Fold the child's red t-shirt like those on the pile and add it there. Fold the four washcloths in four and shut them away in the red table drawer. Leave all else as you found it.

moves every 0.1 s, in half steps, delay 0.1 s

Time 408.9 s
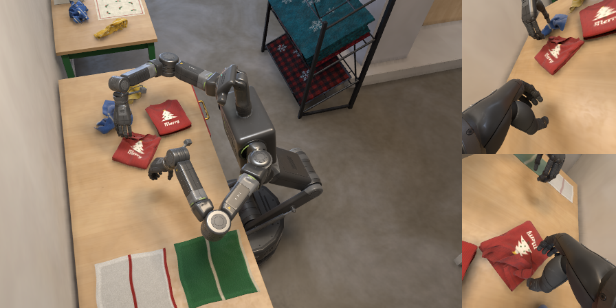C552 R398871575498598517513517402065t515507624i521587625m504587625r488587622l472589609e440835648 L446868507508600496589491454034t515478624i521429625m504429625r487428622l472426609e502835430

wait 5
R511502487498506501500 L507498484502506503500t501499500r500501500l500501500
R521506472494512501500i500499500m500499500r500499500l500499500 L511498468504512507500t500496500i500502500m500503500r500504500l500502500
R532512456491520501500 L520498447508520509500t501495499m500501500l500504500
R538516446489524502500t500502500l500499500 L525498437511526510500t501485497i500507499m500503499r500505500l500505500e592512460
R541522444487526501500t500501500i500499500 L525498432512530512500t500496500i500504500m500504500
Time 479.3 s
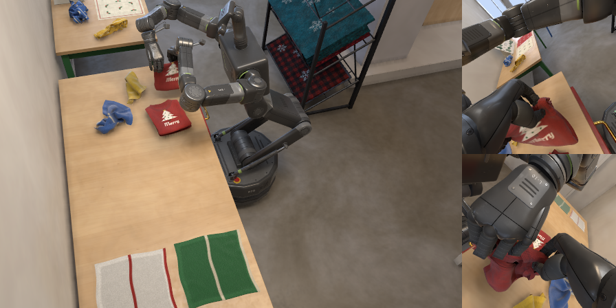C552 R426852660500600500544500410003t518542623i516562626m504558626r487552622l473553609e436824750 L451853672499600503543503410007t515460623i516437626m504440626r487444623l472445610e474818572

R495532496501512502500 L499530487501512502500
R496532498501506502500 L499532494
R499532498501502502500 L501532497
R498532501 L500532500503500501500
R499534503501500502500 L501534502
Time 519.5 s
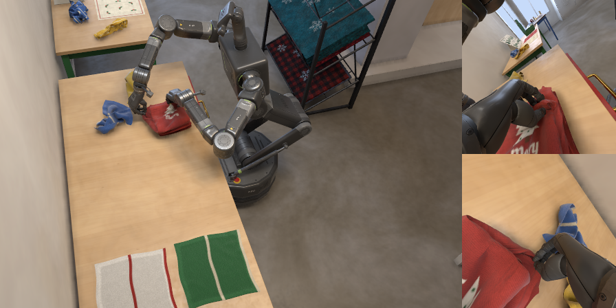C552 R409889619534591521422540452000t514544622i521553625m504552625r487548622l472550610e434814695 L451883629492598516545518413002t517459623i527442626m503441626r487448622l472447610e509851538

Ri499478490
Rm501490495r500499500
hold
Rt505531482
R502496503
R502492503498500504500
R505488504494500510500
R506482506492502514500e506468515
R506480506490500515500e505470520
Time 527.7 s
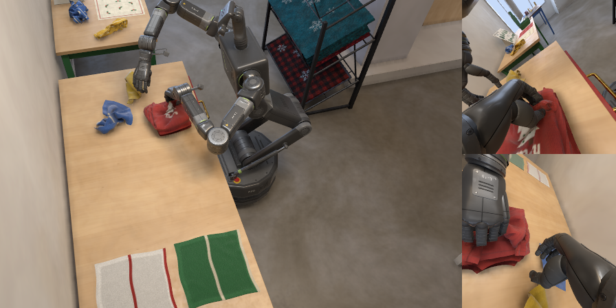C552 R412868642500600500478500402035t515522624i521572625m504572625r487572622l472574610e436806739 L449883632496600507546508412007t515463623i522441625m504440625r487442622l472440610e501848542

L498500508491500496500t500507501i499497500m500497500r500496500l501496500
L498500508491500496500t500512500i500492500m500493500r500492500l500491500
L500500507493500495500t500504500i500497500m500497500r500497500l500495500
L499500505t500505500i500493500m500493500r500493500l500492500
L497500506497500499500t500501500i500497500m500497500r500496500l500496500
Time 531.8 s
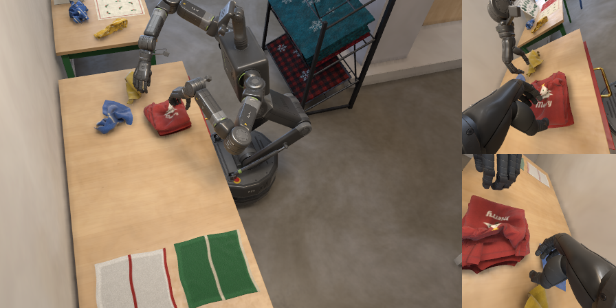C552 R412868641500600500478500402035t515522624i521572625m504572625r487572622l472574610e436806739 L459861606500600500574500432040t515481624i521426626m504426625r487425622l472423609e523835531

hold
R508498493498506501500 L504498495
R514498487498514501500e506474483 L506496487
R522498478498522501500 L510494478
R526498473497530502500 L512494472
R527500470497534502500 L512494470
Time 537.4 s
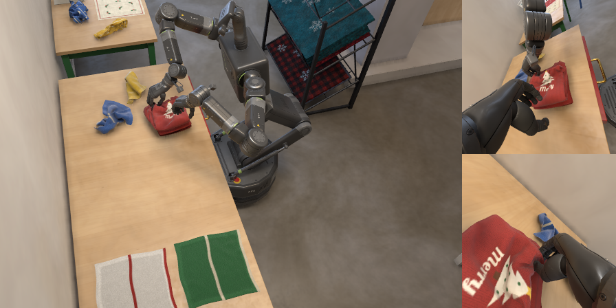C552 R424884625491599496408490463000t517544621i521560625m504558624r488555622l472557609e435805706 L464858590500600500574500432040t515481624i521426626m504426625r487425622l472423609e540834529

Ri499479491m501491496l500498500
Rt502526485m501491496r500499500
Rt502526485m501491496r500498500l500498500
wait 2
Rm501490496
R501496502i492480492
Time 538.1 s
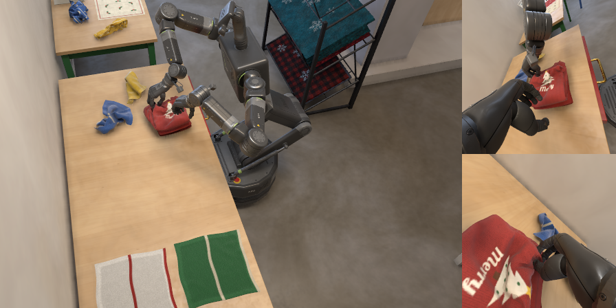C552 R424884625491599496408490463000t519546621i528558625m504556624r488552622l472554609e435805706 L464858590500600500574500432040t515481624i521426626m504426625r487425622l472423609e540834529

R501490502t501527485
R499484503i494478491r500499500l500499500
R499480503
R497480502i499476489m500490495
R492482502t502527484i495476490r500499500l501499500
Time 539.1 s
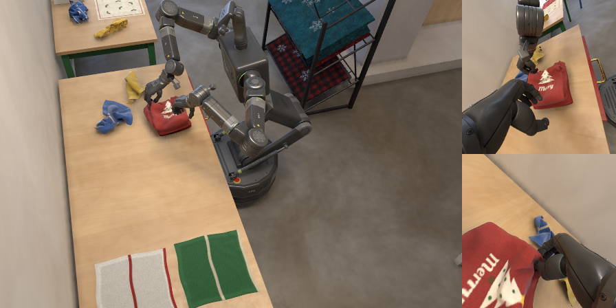C552 R420879625491599496408490463000t516546621i521560626m503555625r488551622l473552609e435803709 L464858590500600500574500432040t515481624i521426626m504426625r487425622l472423609e540834529

hold
R499498503r500499500
hold
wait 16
R501496502505500501500 L509494492
R501494502509500504500 L518492480
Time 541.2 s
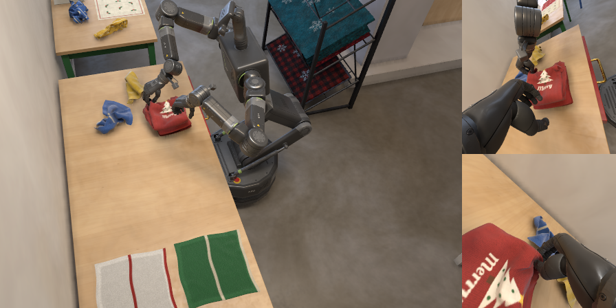C552 R419879625491600497408490462000t516547621i521560626m504555625r488550622l472552609e435803709 L465858589500600500573500432040t515481624i521426626m504426625r487425622l472423609e541834529

R502492499515502505500e511484468 L530486464
R502494499520502507500e515480461 L537484456
R502494499523502507500 L540482453
R501496502524502509500 L539486456
R499496503522502510500 L533486462
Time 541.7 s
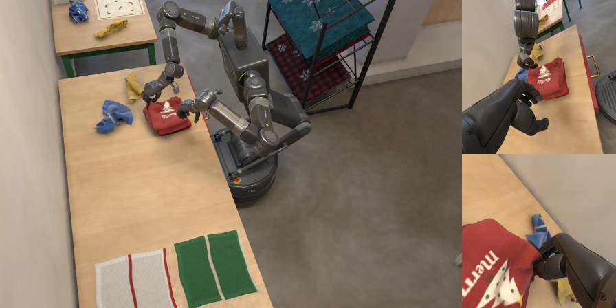C552 R419878625485598514408491462000t516547621i521560626m504555625r488550622l472552609e438799700 L473855579500600500574500432040t515481624i521426626m504426625r487425622l472423609e554833529

R498496501521502508500m501489495 L531486466
R500498500521502508500 L528486469
R500498500524502509500e509508460 L526488473
R500500500524502509500e506516462 L525490476
R500502500522502510500 L524490477
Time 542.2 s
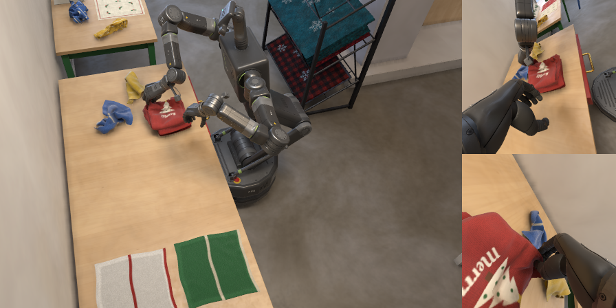C552 R418878626478592532408492462000t516547621i521560626m504555625r488550622l472552609e441800691 L480853571500600500574500432040t515481624i521426626m504426625r487425622l472423609e564833531

R498502501522502510500e503522466 L520490479
R498502501522502510500e500530468 L519490482
R498504501521502508500e495538471 L519492484
R498504501521502508500e498540469 L516494488
R498502501518502508500 L512494493
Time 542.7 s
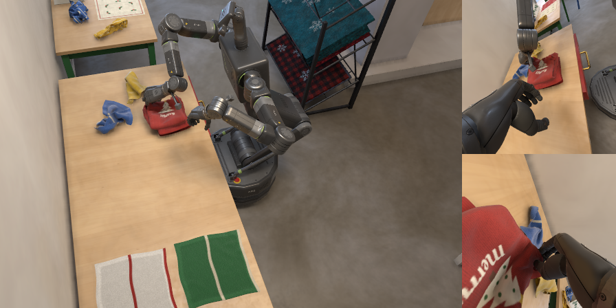C552 R417878626473584548408491462000t516547621i521560626m504555625r488550622l472552609e441805685 L484851566500600500574500432040t515481624i521426626m504426625r487425622l472423609e568833532

R500504500513502506500e502526476 L510496497
hold
hold
hold
hold
hold
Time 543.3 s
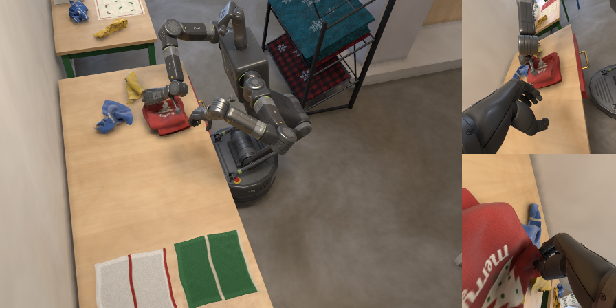C552 R417879626470579554408491462000t516547621i521560626m504555625r488550622l472552609e441810681 L485851565500600500574500432040t515481624i521426626m504426625r487425622l472423609e570833533

R502496503497498499500e494508506
R504496502491498496500e487514517
R506498503484498493500e479522528
R509498504479500492500
R509498504479498492500
R509496504478498490500
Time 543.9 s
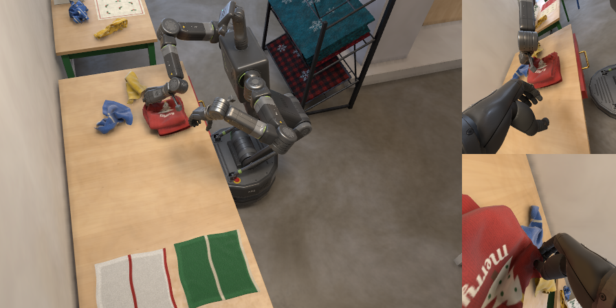C552 R418879626473584547408492462000t516547621i521560626m504555625r488550622l472552609e437813686 L485851565500600500574500432040t515481624i521426626m504426625r487425622l472423609e570833533

R509496504478498490500
R511496503476498491500
R511498503476498491500
R512500505476498491500
R510500506479500492500
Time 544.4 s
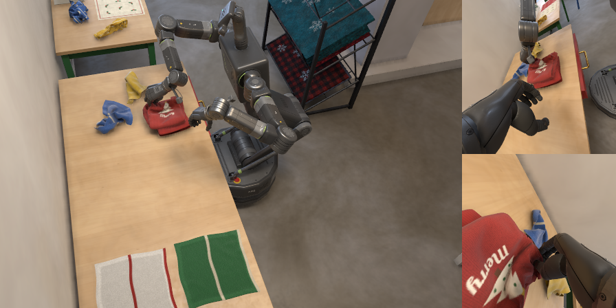C552 R421879625480594527408491462000t516547621i521560626m504555625r488550622l472552609e433815697 L485851565500600500574500432040t515481624i521426626m504426625r487425622l472423609e570833533

R510502506479504492500
R512504505477506493500
R512506505477506493500
R513508506477504493500
R513510506479504492500
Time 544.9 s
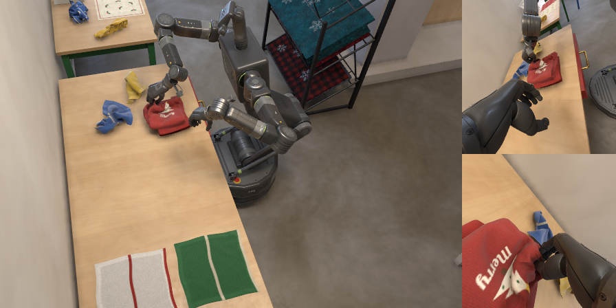C552 R423880625486598511406491466000t516547621i521560626m504555625r488550622l472552609e431818703 L485851565500600500574500432040t515481624i521426626m504426625r487425622l472423609e570833533

R510510506482504492500e494514522
R507506505485504495500
hold
hold
hold
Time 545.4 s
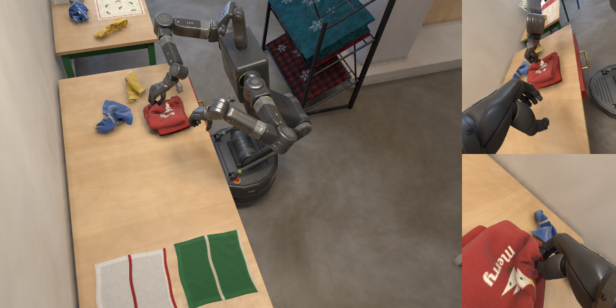C552 R426883625492600497405491470000t516547621i521560626m504555625r488550622l472552609e429822709 L485851565500600500574500432040t515481624i521426626m504426625r487425622l472423609e570833533

R501500502t503525486i498476490m501490495
R501500502499500503500t501512495i499485495m501495498r500504500l500504500
R501498502499500505500t499494502i498496498m500502500r500508500l500505500
R502498503499500505500t497490503i497498499m500503500l500507500
R502496503499500505500t498484503i498503499m500508500r500508499l500509500
R501496502497500506500t499489502i499501499m500503500r500503500l500505500
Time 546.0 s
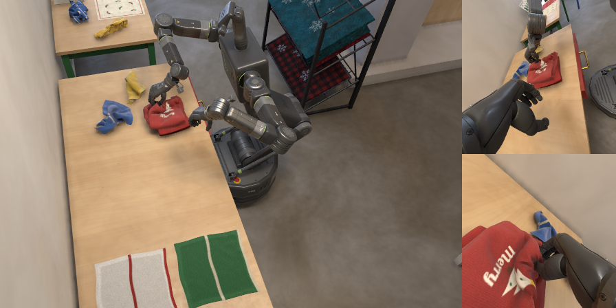C552 R426883625489599497405488470004t515539624i521558626m504557625r488557622l472558609e429822708 L485851565500600500574500432040t515481624i521426626m504426625r487425622l472423609e570833533

R501496502496500509500t500490500i500506499m500506500r500507500l500507500
R501496502496500509500t500497500i500501500m500501500r500503500l500502500
R503496501495500512500t500494500i500505501m500505500r500506500l500506500
R503494501496500514500t500496500m500503500l500503500
R503494501496500514500t500493500i500505500m500505500r500505500l500505500
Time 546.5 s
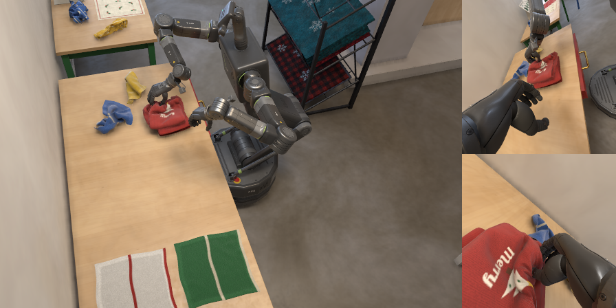C552 R425882625482598494406481471020t515529625i521563625m504563625r488564621l472565609e429822708 L485851565500600500574500432040t515481624i521426626m504426625r487425622l472423609e570833533

R503492501495500512500
hold
Rt501498500l500501500
R501498502
Rt501500500
hold
Rt500501500
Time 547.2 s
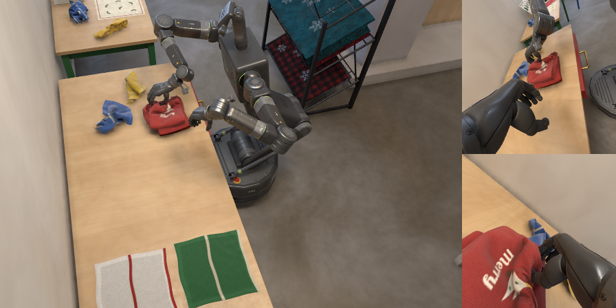C552 R425881625474596492408473471030t515523624i521568625m504568625r488568622l472570609e430822707 L485851565500600500574500432040t515481624i521426626m504426625r487425622l472423609e570833533

R501496502t500501500i500499500m500499500r500498500l500498500
R501492502t501509498i500495499m500497499r500494500l500494500
R501490502t502521494i500489497m500494498
Rt503532488i500483495m500491497
Rt503529487i500484494m500491497r500497500l500497500
Rt502520491i499488496m500492498r500496500l500497500
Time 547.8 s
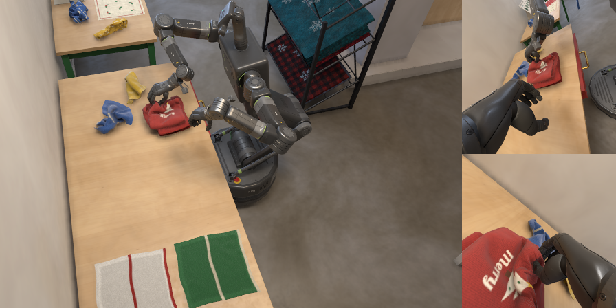C552 R425880624475596492408473471002t517543619i521558623m504561623r488563622l472565609e430821707 L485851565500600500574500432040t515481624i521426626m504426625r487425622l472423609e570833533

Rt502516493l500496500
Rt502518492i499485495m500494499r500497500
Rr500496500l500496500
Rt502519491i500483494m501493498r500496500l500496500
Rt502518491
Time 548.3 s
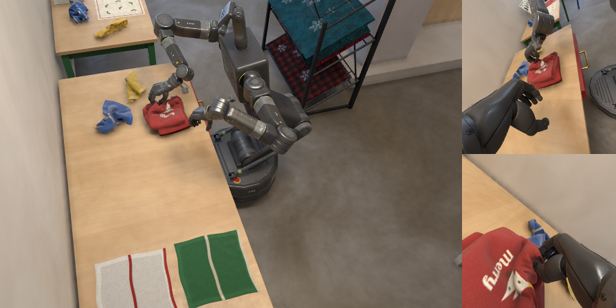C552 R425880624474596492408473471000t517545620i521560624m504558624r488557622l472559609e430821707 L485851565500600500574500432040t515481624i521426626m504426625r487425622l472423609e570833533

R502498503t502521490i499481493m501492497r500498500l501498500
Rt502524488i498480492m500491497r500498500l501498500
Rt502525487i497479492
Rt502526486i497478491m500490496r500498500l500498500
Ri500477491r500498500l500498500
Rm501491496r500498500l500498500
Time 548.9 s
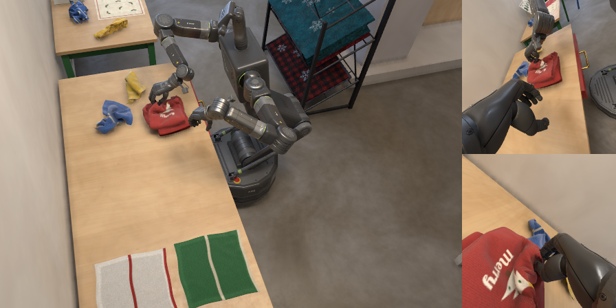C552 R425880625474596492408473471000t515544621i516559625m504556624r488553622l473555609e430821707 L485851565500600500574500432040t515481624i521426626m504426625r487425622l472423609e570833533

Rt504527485i502476490m501490496r500498500l500498500
hold
Rt503528485
Rm501490495r500499500l500499500
Rt503529484i500476489
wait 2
R501498502501500502500
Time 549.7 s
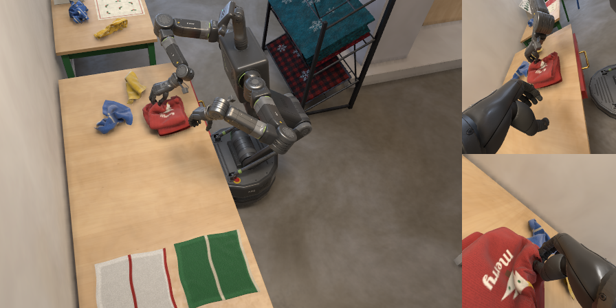C552 R425880625474596492408473471000t517544621i521559626m505555625r488550622l472552609e430821707 L485851565500600500574500432040t515481624i521426626m504426625r487425622l472423609e570833533

R501494502504500502500
R499488503508500502500e506480487
R497482502514500501500
R494480501519500501500
R492484502522500501500
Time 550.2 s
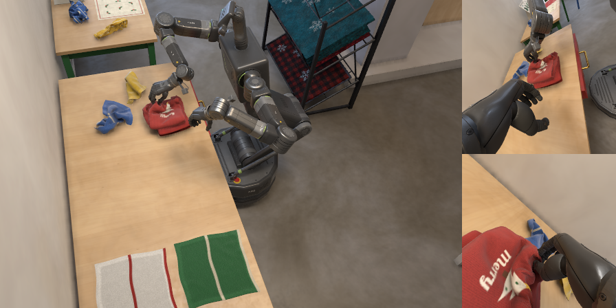C552 R425878625473596500408475469000t517544621i521559626m505555625r488550622l472552609e431817704 L485851565500600500574500432040t515481624i521426626m504426625r487425622l472423609e570833533

R489490502523500503500
R489494502522500506500
R489496502522500506500
R488496503522500506500
R487498501521500504500
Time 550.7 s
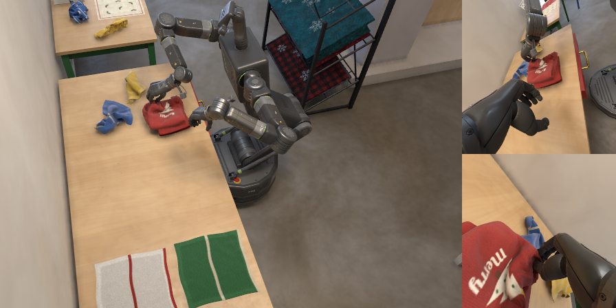C552 R422876626470594519409478464000t518544621i521559626m505555625r488550622l472552609e433814698 L485851565500600500574500432040t515481624i521426626m504426625r487425622l472423609e570833533

R488498500516500504500
R491498501512500505500
R495496503506500503500
hold
hold
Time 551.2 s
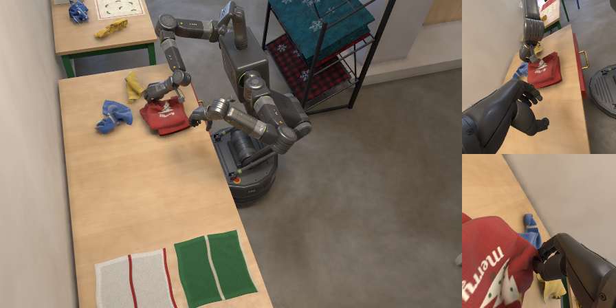C552 R419876626468591527410479462000t518544621i521559626m505555625r488550622l472552609e434813695 L485851565500600500574500432040t515481624i521426626m504426625r487425622l472423609e570833533

R501498502
hold
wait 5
R502498503499500498500
R504498502495500496500
R508500502490498494500
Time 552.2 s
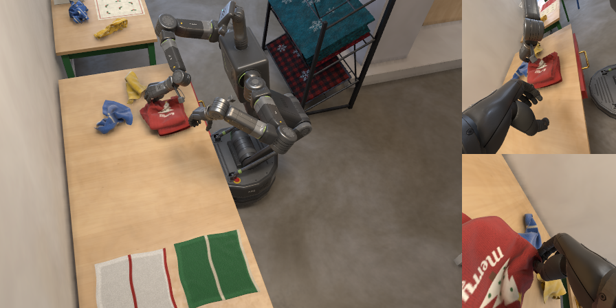C552 R419876626468591527410479463000t518544621i521559626m505555625r488550622l472552609e434813695 L485851565500600500574500432040t515481624i521426626m504426625r487425622l472423609e570833533

R512500500483496491500e494500522
R514502501479496487500e490508531
R515504498478496485500e488514535
R515508498477494484500e488520535
R514508496477494484500
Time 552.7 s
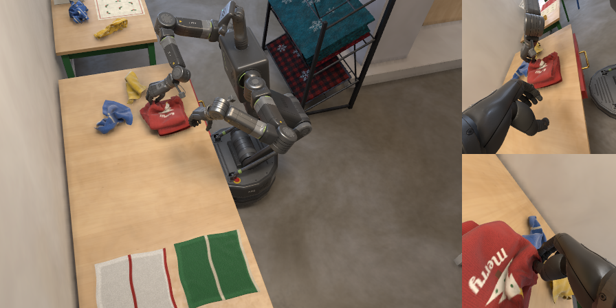C552 R423878624477596512409482463000t518544622i521559626m505555625r488550622l472552609e431816703 L485851565500600500574500432040t515481624i521426626m504426625r487425622l472423609e570833533

R512508497478496485500
R512508497481496488500
R509506499485498490500
R504504500
R503502501496500498500
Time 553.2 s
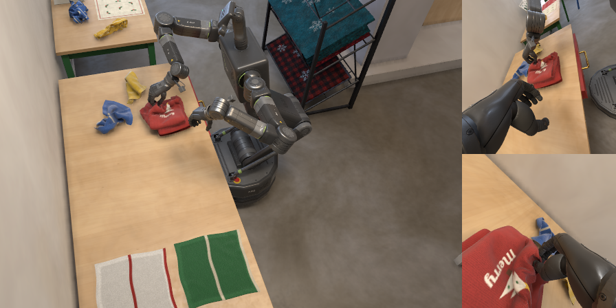C552 R425880623487599495408486462000t518544622i521559626m505555625r488550622l472552609e430821709 L485851565500600500574500432040t515481624i521426626m504426625r487425622l472423609e570833533

hold
hold
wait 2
Rt502526486i498477491m500491496
Rt500513495i499485495m500496498r500503500l500503500
R499496503t497495501i497498498m499503499r500508500l500507500
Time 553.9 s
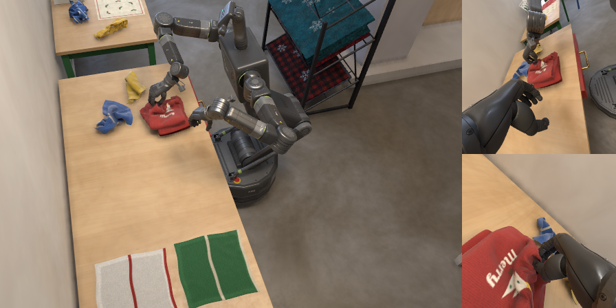C552 R426880623488599495408487462000t519544622i526557626m504555625r488550622l472552609e429821709 L485851565500600500574500432040t515481624i521426626m504426625r487425622l472423609e570833533

Rt496490502i496503499m500505500l500510500
R501496502t498488502i497503499m500506500r500508500
Rt499490502m500504501l500505500
Rt500494501i499504500m500504500r500506500l500505500
hold
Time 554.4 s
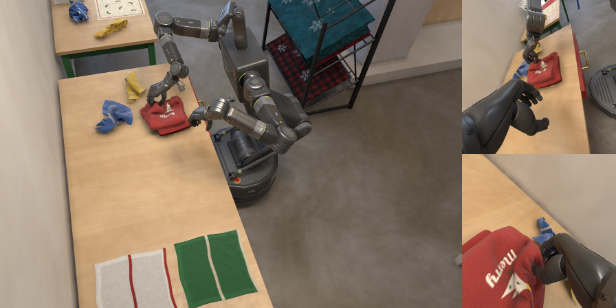C552 R425880623488599495408487462013t515533624i521560625m504561625r488560622l472562609e430821709 L485851565500600500574500432040t515481624i521426626m504426625r487425622l472423609e570833533

Rt500499500m500502500
hold
Rt500497500i500503500m500503500r500503500l500503500
R501496502
hold
hold
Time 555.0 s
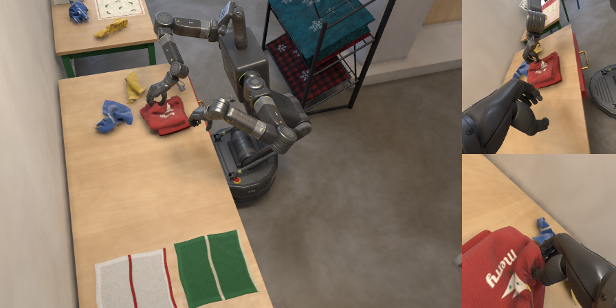C552 R426880622488599495408487462023t515528624i521566625m504566625r488566622l472568609e430821709 L485851565500600500574500432040t515481624i521426626m504426625r487425622l472423609e570833533

hold
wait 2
R500480504502494499500t500499500i500501500m500501500r500501500l500501500 L494504506500504500500
R497462506501486497500t500497500i500503500m500503500r500503500l500503500 L485512511500508500500t500501500i500499500m500499500r500499500l500499500
R494446510501478495500 L473520518500512500500
R492444514503472494500t500497500l500503500e505470548 L465524523500516500500
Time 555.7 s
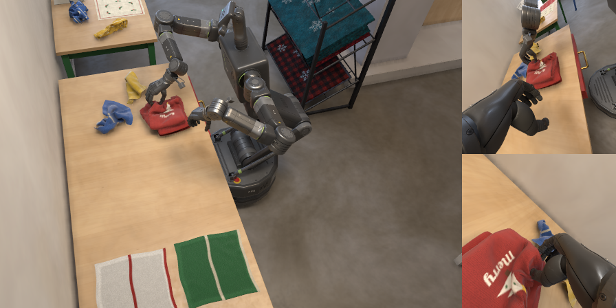C552 R425875623489599495411488457027t515526624i521568625m504568625r488569622l472570609e430819711 L483853566500600500571500430041t515481624i521425626m504425625r487425622l472423609e569833532

R488452516503466494500m500501500r500501500 L460524526501518502500m500499500
R485470518504466495500i500501500m500501500r500501500 L460522526502516503500t500501500i500499500r500499500l500499500
R481486523502466496500 L461518528502514503500
R478490526503466498500m500501500 L459514529504512502500m500499500
R475492529503466498500 L457512530504512502500
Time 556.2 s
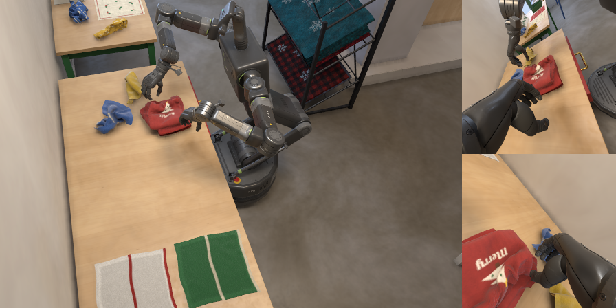C552 R422867627495600496426493434031t515524624i521570625m504570625r488570622l472572609e430816723 L473858572499600502561502421043t515482624i521424626m504424626r487424622l472422609e558834530

R475492529503466498500t500499500i500501500m500501500r500501500l500501500 L458512531504514502500t500501500l500499500
R473492532502466496500 L458512531502514503500
R471492533502466496500 L459512533502514503500i500499500r500499500
R471494533503466498500 L457512534504512502500
R473496532503466498500t501499500i500501500 L455512533504512502500t501501500m500499500e445506502
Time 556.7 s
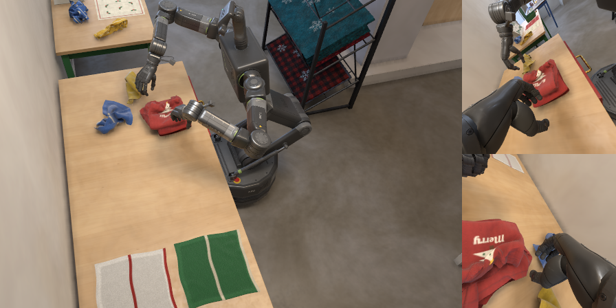C552 R415866634498600498448497415032t514523624i521571625m504571625r488571622l472573609e432819735 L463862579497600505551505414044t514483624i521423626m504423626r487423622l472421609e544837529

R474496531503466498500 L455514533504514502500
R475496533503466498500e504512523 L455516533502514503500
R479500531502468499500 L453522534505514504500
R480500530500468500500 L450526534506512503500
R482506529500468500500 L448530535506512503500
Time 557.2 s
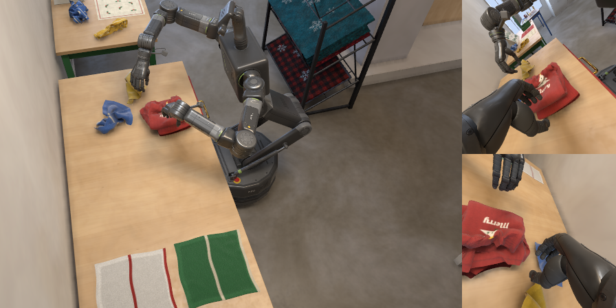C552 R408866641500600500473500404034t515523624i521571625m504571625r488571622l472573609e432823740 L451867587496600509541510409046t515483624i521423626m504423626r487423622l472421609e530839530

R482508529500468500500 L450532534506512503500
R485510525500474500500 L458528531505510504500
R489508518500480500500 L470522524504508502500
L485510514
L494502506501502502500
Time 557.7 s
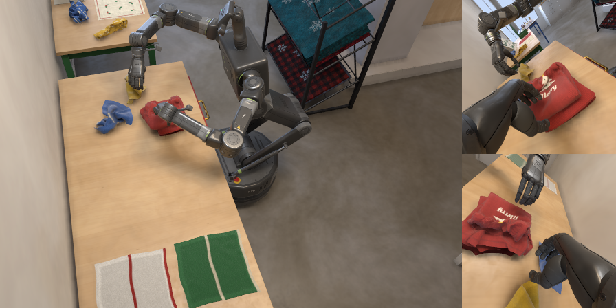C552 R404868647501600500495500400034t515522624i521571625m504571625r488571622l472573609e432829743 L440874594496599514533515407046t515483624i521423626m504423626r487423622l472421609e516845534

R503496501
L503498501
hold
hold
L501504502
L502510499500498500500m500501500
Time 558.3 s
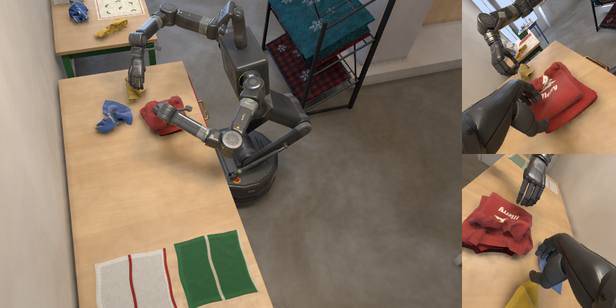C552 R405868647500600500495500400034t515522624i521571625m504571625r488571622l472573609e432828743 L440874594495599514533515407046t515483624i521423626m504423626r487423622l472421609e516845534

L502520499497496499500
L502526499497496499500t500499500i500501500r500501500
L501528502497496499500
L501528502497496499500m500501500l500501500
L500528500497496499500i500501500e502502499
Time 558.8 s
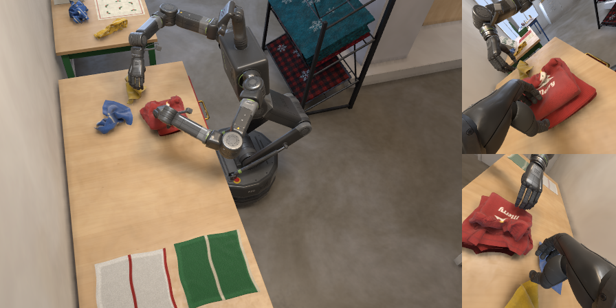C552 R405868647500600500495500400034t515522624i521571625m504571625r488571622l472573609e432828743 L440879594495599513535514407044t515483624i521424626m504423626r487423622l472421609e517847534

L500528500497496499500
L500522500
L501518502
L503510501500498500500
hold
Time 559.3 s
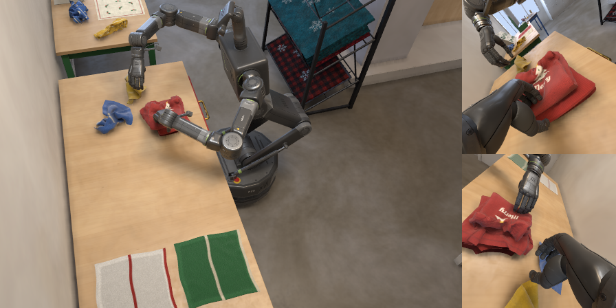C552 R405868647500600500495500400034t515522624i521571625m504571625r488571622l472573609e432829743 L439886594496599511537512408043t515483624i521424626m504424626r487423622l472422609e518848534

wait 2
L501498502r501500500
hold
Li500501500m500501500r500504500l501504500
Lt500491499i500506499m500503499r500507500l501507500
Lt500498500i500503500m500503500r500502500l500501500
L501498502t500494499i500504499m500503499r500503500l500503500
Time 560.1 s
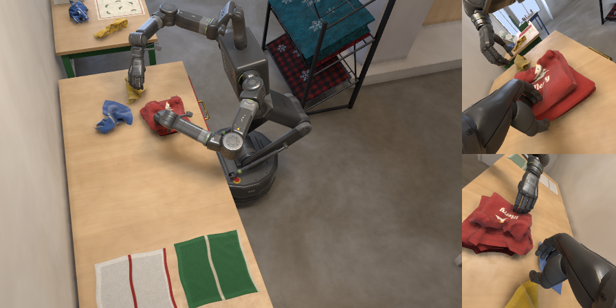C552 R405868647500600500495500400034t515522624i521571625m504571625r488571622l472573609e432829743 L439887594496599511538512408037t515479624i521427625m504426625r488428622l473427609e518848534

Lt501486497i500508498m500505499r500504500l500504500
Lt500501500i500501500m501500500r500502500l500502500
L501498502t500490498i500506499m500503499r500504500l500504500
Lt499506502i500497501m500500501r500498500l500498500
Lt500502501i500499501m500500501r500503500l500503500
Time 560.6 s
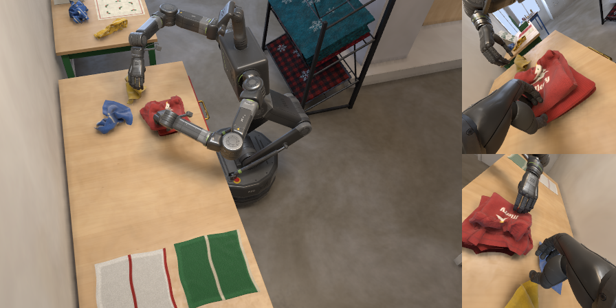C552 R405868647500600500495500400034t515522624i521571625m504571625r488571622l472573609e432829743 L439887594496599511538512408027t516473623i521432625m504429625r488431622l472429609e518848534

L501498502t501492499i500505500m500503500r500503500l500503500
Lt500501500i500499500m500501500r500501500l500501500
Lt501489498i500505499m500504499r500503500l500503500
L501498502t499503501i500501500m500501500r500501500l500501500
Lt499500500i500501500r500503500l500503500
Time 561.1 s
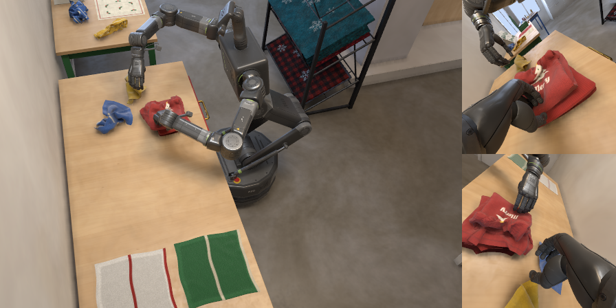C552 R405868647500600500495500400034t515522624i521571625m504571625r488571622l472573609e432829743 L439887594496599511538512408019t516467623i521435625m504432625r488434622l472432610e518848534

L502498503t501490497i500506498m500504499r500503500l500503500
Lt502477492i500512497m500507498
Lt504470487i499516495m500509497
Lt503477488i499514495m500508497r500502500l500502500
L501498502t503480489i499516494m500507498r500503500l500503500
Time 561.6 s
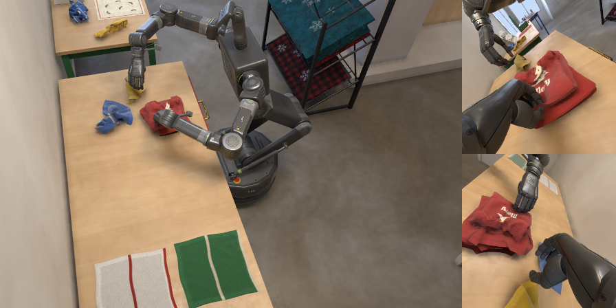C552 R405868647500600500495500400034t515522624i521571625m504571625r488571622l472573609e432829743 L439887594496599511538512408000t516454619i521440624m504439623r488438622l472436610e518848534

Lt503480489r500503500l500503500
Lt503479488i500518493m501507498r500503500l500503500
L501500502t503478488m501507498r500503500l500503500
Lt503478488i499519493
L502500503m500508498r500502500
Lt503477487i497520492m500508497r500502500l500502500
Lt503476487i498520492m500508497r500502500
